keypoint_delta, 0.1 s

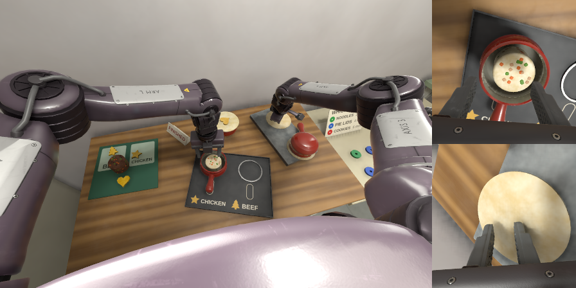R 321 641 606, 29 84 46, -46 54 -71, 24. L -29 572 338, 1 100 -1, 100 -1 5, 67. Base. Camera 689, 0 83 56, 100 0 0

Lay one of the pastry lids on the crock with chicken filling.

R487505493503498504499502497 L448493511505495480519503503 B500500500
